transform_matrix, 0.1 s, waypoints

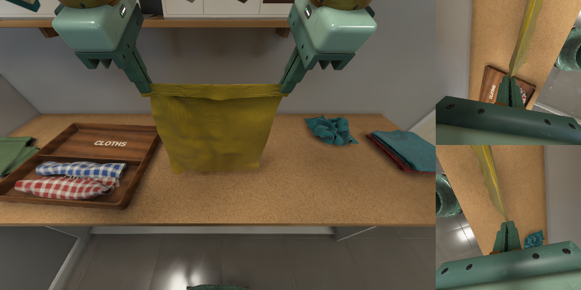R 462 -128 1153, 34 2 -94, 94 1 34, 2. L 460 136 1154, 34 0 -94, -94 -1 -34, 2. Base. Head 0 46. Camera 194 0 1266, 70 0 -72, 0 -100 0
right matrix: -0.012 0.939 0.344 0.462 1.000 0.007 0.017 -0.128 0.014 0.344 -0.939 1.153; gripper: 0.002
left matrix: 0.010 -0.942 0.337 0.460 -1.000 -0.009 0.003 0.136 0.000 -0.337 -0.942 1.154; gripper: 0.002
base: 0.000 0.000 0.000
head: 0.001 0.799

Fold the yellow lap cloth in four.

right matrix: 0.006 0.966 0.259 0.422 1.000 -0.010 0.013 -0.127 0.015 0.259 -0.966 1.152; gripper: 0.004
left matrix: -0.007 -0.968 0.251 0.425 -1.000 0.007 -0.002 0.135 0.000 -0.251 -0.968 1.153; gripper: 0.003
head: 0.006 0.790
